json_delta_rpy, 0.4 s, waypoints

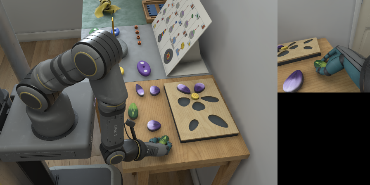R 419 -43 18, 36 70 -62, 89 -46 0, 13, tips 12 20 105, 13 55 105, 5 37 58. Base. Camera 314 -514 778, 3 68 -73, 100 -4 0

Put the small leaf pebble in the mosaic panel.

{"arm": {"position": {"x": 51.7, "y": 27.0, "z": 43.1}, "rotation": {"roll": 0.0, "pitch": 0.0, "yaw": 1.3}, "grip": 0.00, "thumb": {"thumb_x": 1.1, "thumb_y": 13.0, "thumb_z": -3.0}, "index": {"index_x": 2.0, "index_y": -12.9, "index_z": -4.0}, "middle": {"middle_x": 0.0, "middle_y": 0.0, "middle_z": -4.3}}, "base": {"forward": 0.0, "left": 0.3, "turn_left": 0.0}}
